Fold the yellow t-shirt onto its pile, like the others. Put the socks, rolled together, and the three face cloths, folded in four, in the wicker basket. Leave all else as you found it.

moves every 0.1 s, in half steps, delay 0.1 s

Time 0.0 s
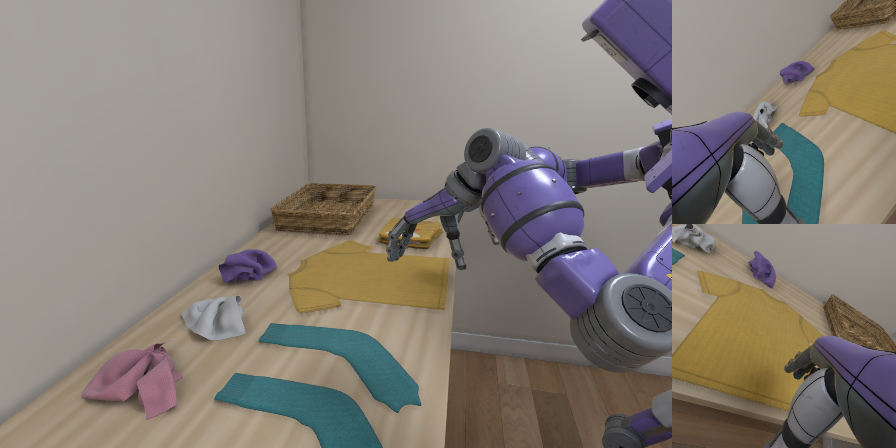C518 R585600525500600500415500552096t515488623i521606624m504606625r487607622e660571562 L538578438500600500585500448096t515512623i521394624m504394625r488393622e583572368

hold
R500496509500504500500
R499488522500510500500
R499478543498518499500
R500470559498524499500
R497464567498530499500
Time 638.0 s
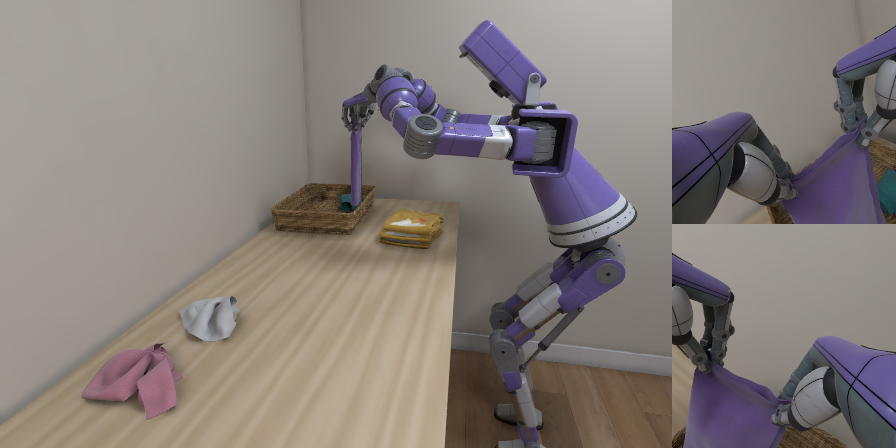C518 R519539672473594478404474507000t513537625i517550625m506550627r487547622e610545707 L512539646489594533586526456000t515462626i520450626m505449625r488453622e556539556

R476540507502500505500 L475540509500498504500
R485544506503500504500 L484544505500498504500
R491546504 L492546502
R495550502502502501500e511524508 L496548500
R496548500 L496548500501500503500
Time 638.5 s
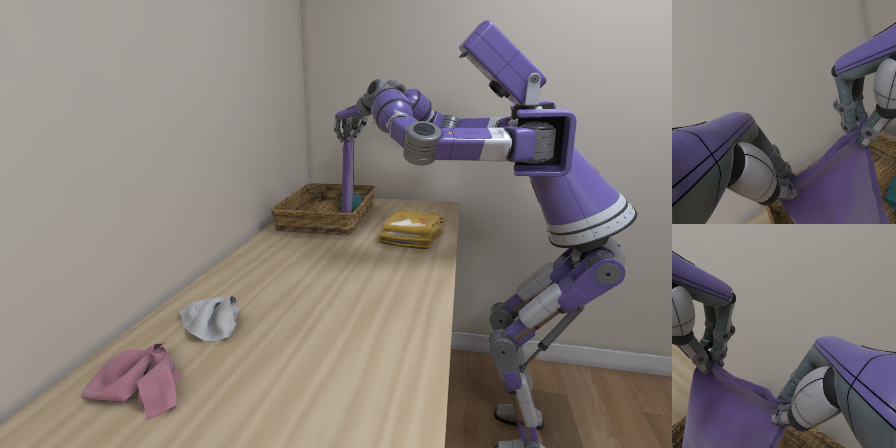C518 R513549674470593479405471507000t513537625i517550625m506550627r487547622e610551706 L506550648485593533585529457000t515462626i520450626m505449625r488453622e556544556

R495548502501500503500 L493550501
R489548503503500504500 L489548503498500504500
R480546507503500504500 L481544506500500504500
R473540508503500504500 L475540509502500505500
R467534510502502505500 L467536510502498505500
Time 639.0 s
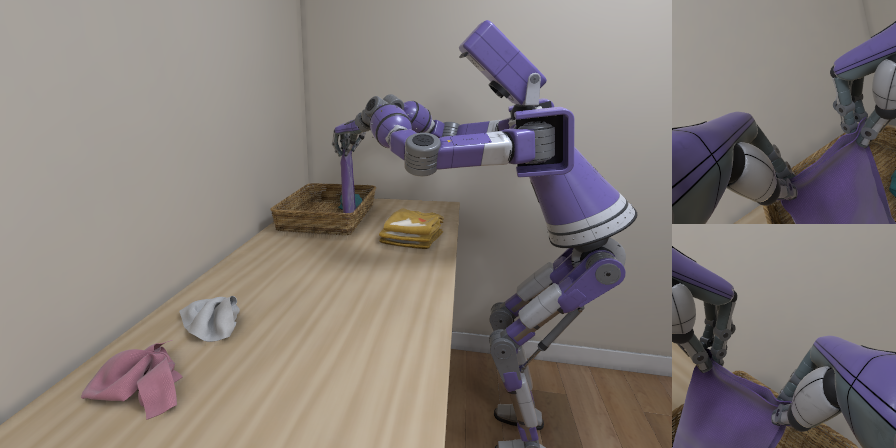C518 R510562675468593481405469507000t513537625i517550625m506550627r487547622e612558707 L503562649482593533585531457000t515462626i520450626m505449625r488453622e556551555

R466530509502502505500 L466530509
R470522509 L471524507500498504500
R478516506501500503500 L477518505
R489508503501500503500 L489508503501500503500
hold
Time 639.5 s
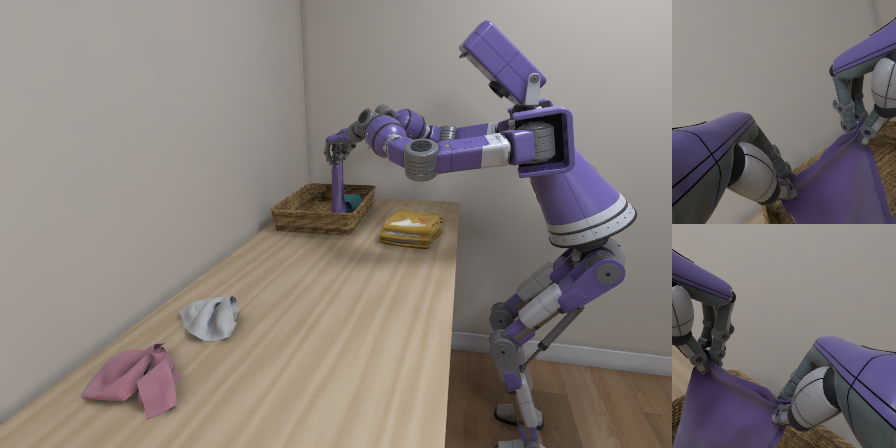C518 R502569677465592482406466508000t513537625i517550625m506550627r487547622e609561704 L495569651479592533584534458000t515462626i520450626m505449625r488453622e556555559

L500498500
hold
hold
hold
hold
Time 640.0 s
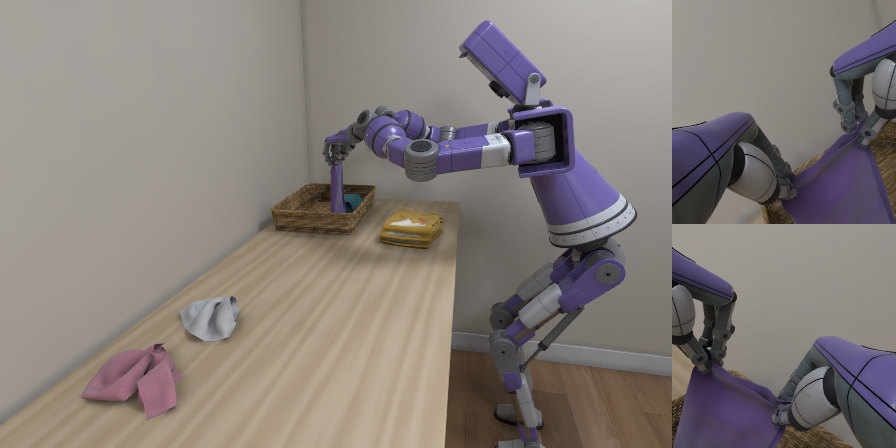C518 R502569677464592483407465508000t513537625i517550625m506550627r487547622e609561704 L495569651478592533584535458000t515462626i520450626m505449625r488453622e556555559

hold
hold
hold
R492504502502502505500 L492506502503500504500
R481510506502502508500 L482510504502498508500e502504501
R471520507502502513500 L471518507504498514500e502510505
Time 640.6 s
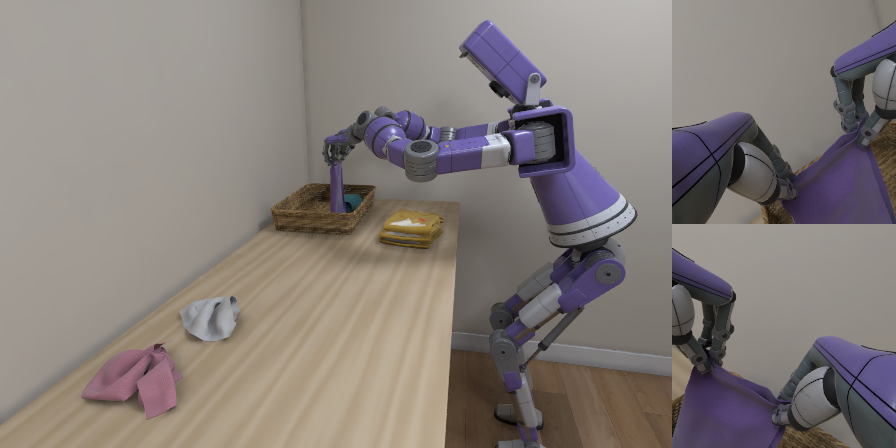C518 R501570677462591483408463508000t513537625i517550625m506550627r487547622e609562703 L494570651477591534583537459000t515462626i520450626m505449625r488453622e556556559

R465522510505502516500 L465522510505498516500e502514508
R463528509506502519500 L462530511505498516500e504526514
R462528511506502519500 L462526511506496519500e505526516
R462530511506504519500 L462530511506496519500
R463530509504504518500 L465530510506496519500
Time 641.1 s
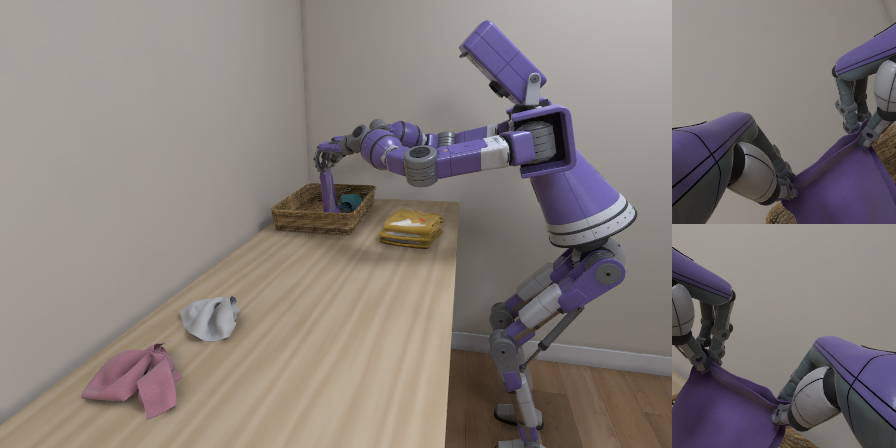C518 R491576680449585488414449508000t513537625i517550625m506550627r487547622e607566700 L484576654463585537578550462000t515462626i520450626m505449625r488453622e557560562

R465532510504504518500 L465534510505498516500
R465534510505502516500 L465534510505498516500
R465534510505502516500 L465536510505496516500
R466534509505504516500 L466536509507496517500
R467538510505504516500 L467536510505498516500
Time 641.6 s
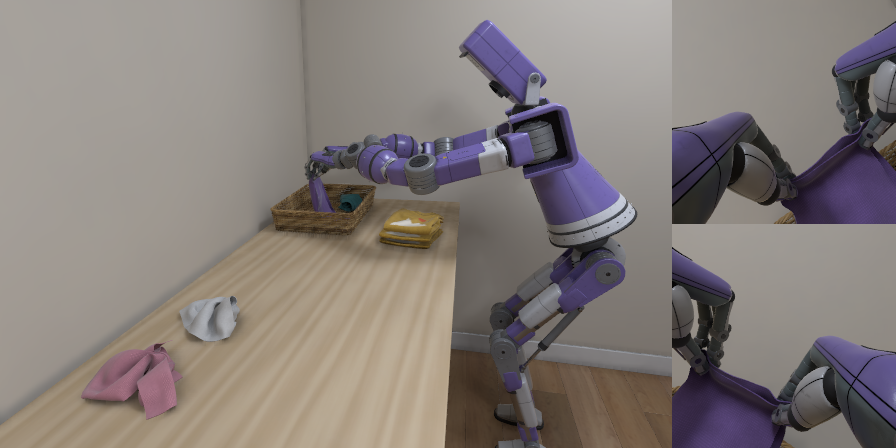C518 R481584683437577492423437508000t513537625i517550625m506550627r487547622e604571694 L474584657450577539570562466000t514462626i520450626m505449625r488453622e559567568

R468538508505504516500 L467536510505498516500
R470538509504502514500 L470534509505496516500
R471542507502502513500 L474540506504496514500
R478542506501502510500 L481544506502498508500
R489542503 L489544503
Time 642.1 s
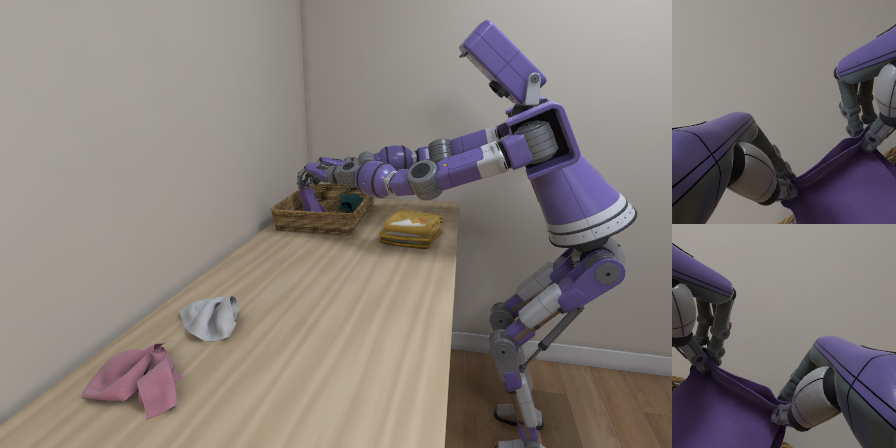C518 R473595685427569496431428507000t513537625i517550625m506550627r487547622e599571684 L466594659440569541562572471000t514462626i520450625m505449625r488453622e564574580

R505530503499500493500 L505530498498500495500
R517518498495498484500 L519518494497502485500
R528514495492498477500 L525516491495504477500
R530514491492496473500 L529518489492506473500e473466449
R532516492493494471500 L531518490490506472500e476462457
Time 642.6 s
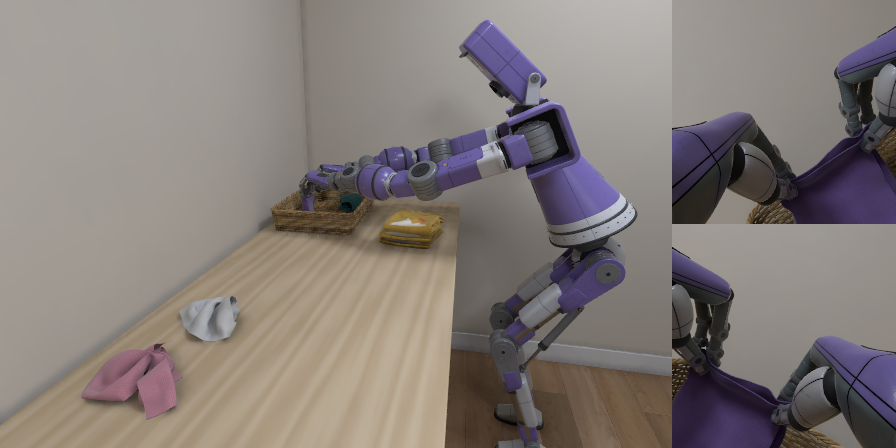C518 R477601684435576493424436509000t513537625i517550625m506550627r487547622e599570684 L469601658449576540570564468000t514462626i520450625m505449625r488453622e564574580

R532516492493494471500 L531518490490504472500e480464466
R533520493493494471500 L531520490491504470500
R529516493493494471500e505474516 L528518490490506472500
R529516493493496471500e500476512 L528516490490506472500
R529518493495496472500e499484506 L528518490490506472500
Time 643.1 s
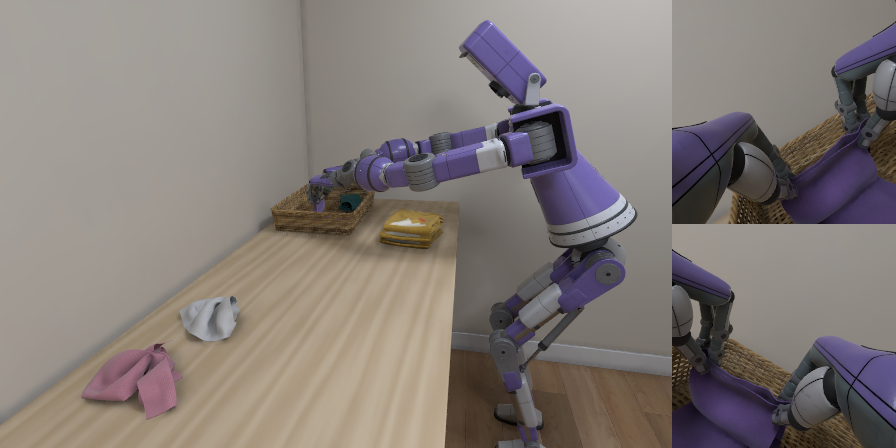C518 R485606681457589485410458508000t513537625i517550625m506550627r487547622e601564692 L478607656471589535581542460000t514462626i520450626m505449625r488453622e559566572

R532522492495494472500e501492503 L530522491490506472500
R533522490494494474500 L533522490491506475500
R533528490496496477500 L534528491492504477500
R533532490497496480500 L533532490492504482500
R529528493497496485500 L527530492494504485500
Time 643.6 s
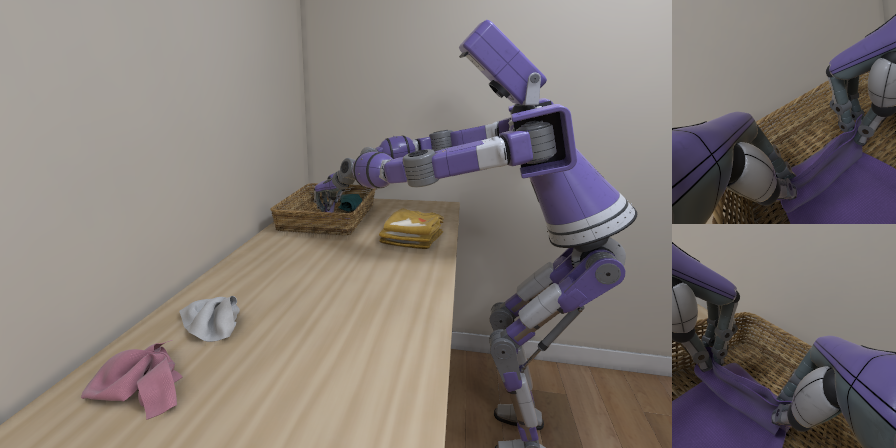C518 R494613679479596480402479506000t513537625i517550625m506550627r487547622e601562694 L487613653493595529586520454000t515462626i520450626m505449625r488453622e558563570

R522522494499498490500 L522522494496502491500
R514514496498498495500 L514512496497502494500
R507508499 L506506497
L501500498500500500500
hold
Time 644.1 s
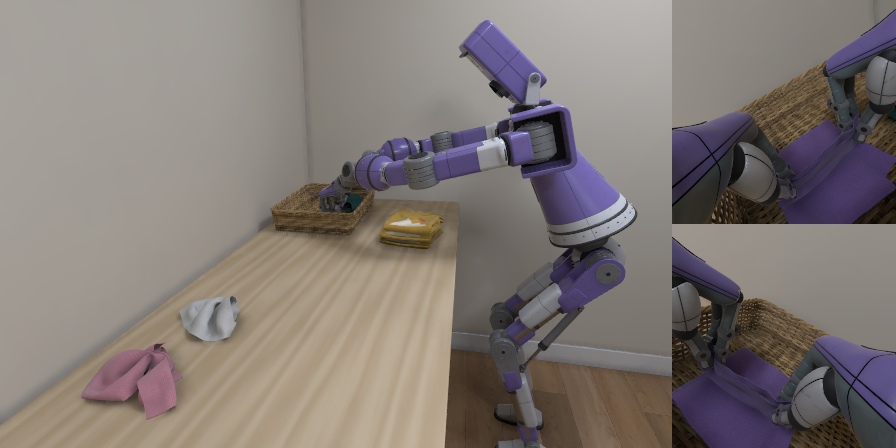C518 R498617678485596478401486504000t513538625i517550625m506550627r487547622e603564695 L492618652500597526587513452000t515462626i520450626m505449625r488453622e559564569

L498500499
hold
L500500500
R502502501501500498500 L503502499
R504506500 L505506498499500497500
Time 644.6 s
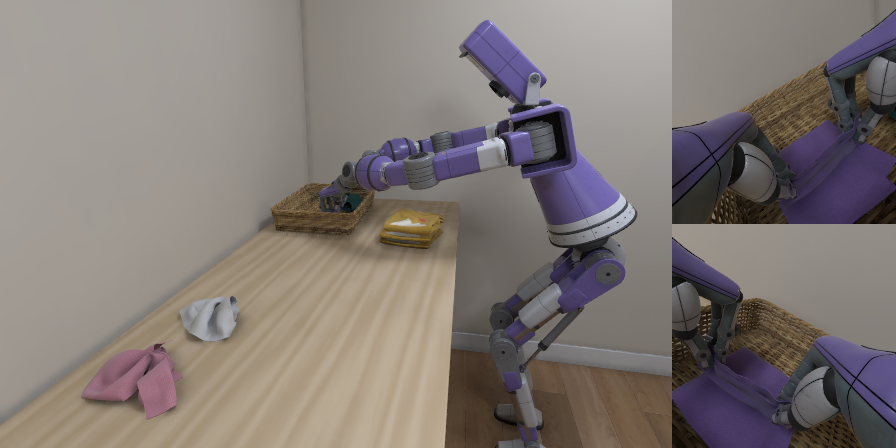C518 R498618678485596478401486504000t513538625i517551625m506550627r487547622e603564695 L491618652499596526587514452000t515462626i520450626m505449625r488453622e559564569

R507512499499500497500 L508512498498502495500
R512518500498498495500 L510518499498502495500
R514520499499498493500 L513520498498502495500
R514520499499498493500 L514522499498502495500
R512518500498500495500 L513518498498500495500
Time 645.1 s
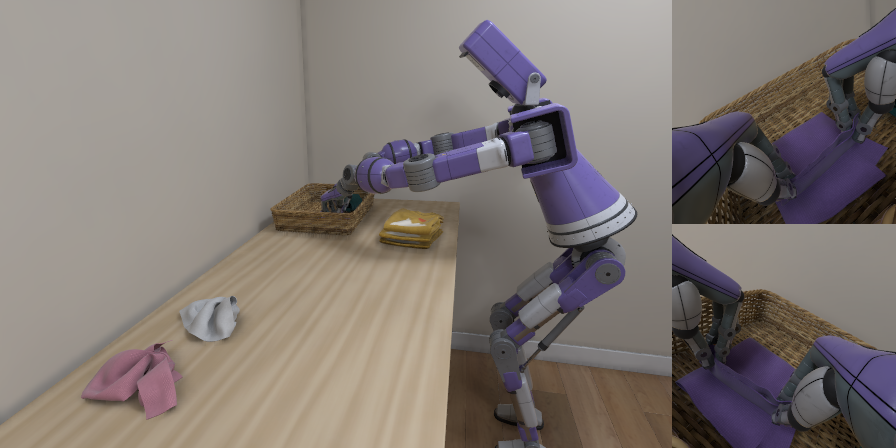C518 R501621677490597477401490503000t513538625i517551625m506550627r487547622e603565695 L494621652504597525587510451000t515461625i520450626m505449625r488453622e559566569

R509514500497500496500 L510514499498500495500
R507508499 L505508498
hold
hold
R499500502501500498500
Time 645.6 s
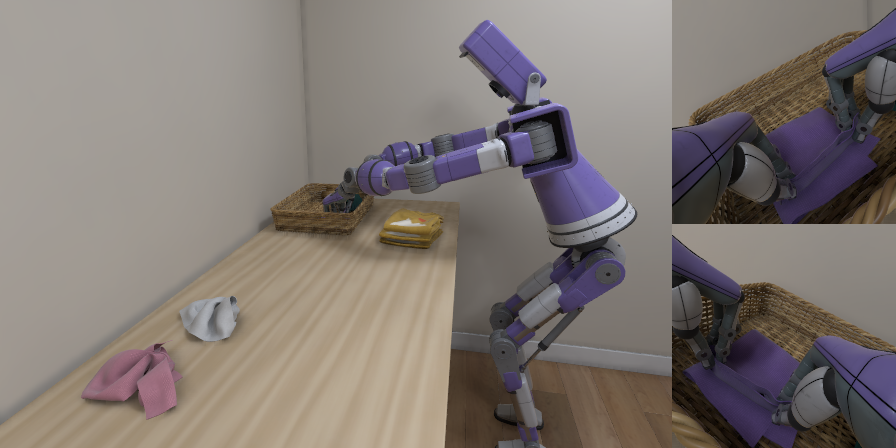C518 R503624677492597476400492503000t513538625i517551625m506550627r487547622e604566696 L496624651506597525587507451000t515461625i520450626m505449625r488453622e559567569

hold
hold
Li499514494m500507497r500499500
Rt503518493i503491496m499496496r500505500 Lt502483493i500507497m500502498r499495501
Rt502502497i503503499m498508498r499515502 Lt501499498i501492501m499492500r499486501
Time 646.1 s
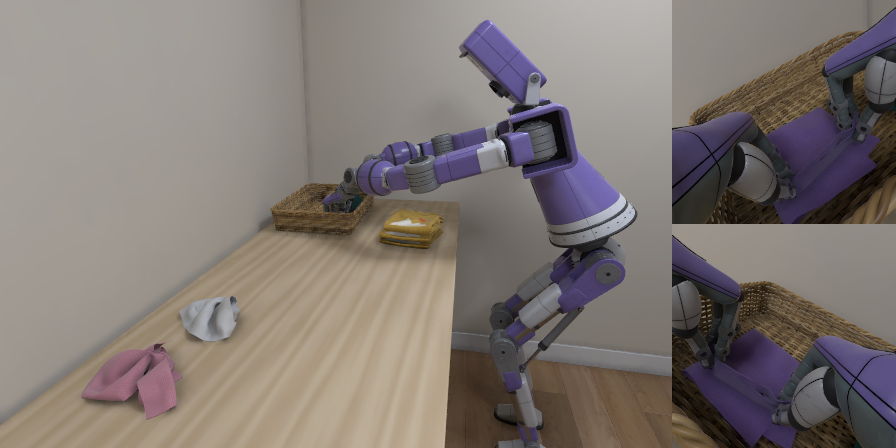C518 R503624677493597476400493503000t514538625i517551625m506550627r487547622e604566695 L496624652506597525587507451000t514461625i519449626m504449625r488453622e559567569

Rt501491499i502508499m499515500r500516501 Lt501510499i501487500m500487500r500484500
Rt500488500i502517501m500516500r501510499 Lt500513499i500484500m500485500
Rt500488501i501515500m500510500r501508499 Li500489499m500491500r501492499
Rt500495500i501507500m500503499 Lt500505500i500496499
Rt500499500r500504500 Lr500497500
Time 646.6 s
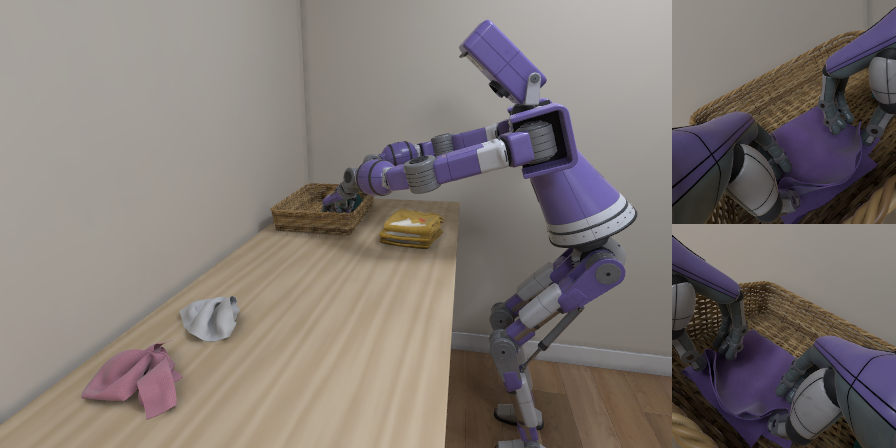C518 R503624677493597476400493503025t515527624i521567625m504567626r488565622e604566695 L496624651506597525587507451024t515472624i521433626m504434625r488435621e559567569

Li500501500
hold
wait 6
R502490501 L500490500498500499500
R502480501498498499500 L501480498
R502468501499498497500 L501468498498502499500
